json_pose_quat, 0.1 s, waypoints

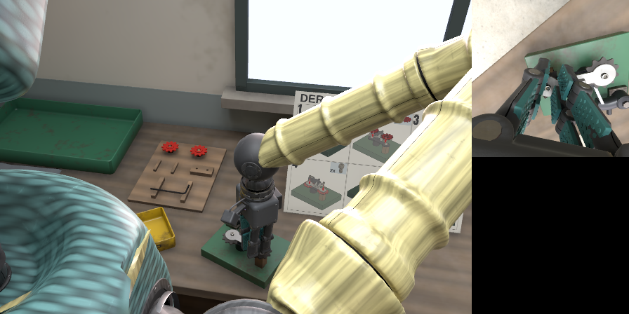R 529 -179 100, 0 0 -100, 82 57 0, 14. Camera -182 -251 897, 77 12 -62, 15 -99 -1
{"arm": {"position": [0.529, -0.179, 0.100], "rotation": [0.001, 0.464, 0.886, -0.001], "gripper": 0.014}}

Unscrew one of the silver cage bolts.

{"arm": {"position": [0.529, -0.179, 0.098], "rotation": [-0.003, 0.464, 0.886, -0.001]}}
